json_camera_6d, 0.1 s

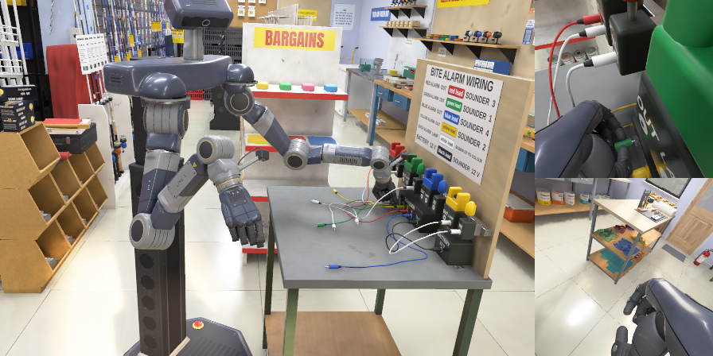R -26 151 1006, 20 89 41, 35 33 -88, 8, tips 17 30 106, 18 63 108, 7 44 74, -10 40 66, -21 39 60. L 498 103 1703, 45 89 7, 10 3 -99, 1, tips 15 -35 106, 18 -56 109, 6 -45 63, -10 -44 55, -22 -42 51. Base. Camera 661, 5 -94 -33
{"right": {"position": [-0.026, 0.151, 1.006], "rotation": [0.915, -0.319, 0.248, 0.351, 0.326, -0.878], "gripper": 0.008, "thumb": [0.017, 0.030, 0.106], "index": [0.018, 0.063, 0.108], "middle": [0.007, 0.044, 0.074], "ring": [-0.010, 0.040, 0.066], "little": [-0.021, 0.039, 0.060]}, "left": {"position": [0.498, 0.103, 1.703], "rotation": [0.887, -0.456, 0.073, 0.099, 0.034, -0.995], "gripper": 0.001, "thumb": [0.015, -0.035, 0.106], "index": [0.018, -0.056, 0.109], "middle": [0.006, -0.045, 0.063], "ring": [-0.010, -0.044, 0.055], "little": [-0.022, -0.042, 0.051]}, "base": [0.000, 0.000, 0.000]}

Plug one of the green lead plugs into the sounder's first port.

{"right": {"position": [-0.025, 0.151, 1.006], "rotation": [0.915, -0.318, 0.248, 0.351, 0.326, -0.878], "gripper": 0.008, "thumb": [0.017, 0.031, 0.106], "index": [0.018, 0.063, 0.108], "middle": [0.007, 0.043, 0.073], "ring": [-0.010, 0.040, 0.066], "little": [-0.021, 0.039, 0.059]}, "left": {"position": [0.503, 0.102, 1.703], "rotation": [0.885, -0.459, 0.070, 0.096, 0.033, -0.995], "gripper": 0.000, "thumb": [0.020, -0.056, 0.093], "index": [0.023, -0.036, 0.094], "middle": [0.006, -0.045, 0.063], "ring": [-0.010, -0.044, 0.055], "little": [-0.022, -0.042, 0.051]}, "base": [0.000, 0.000, 0.000]}
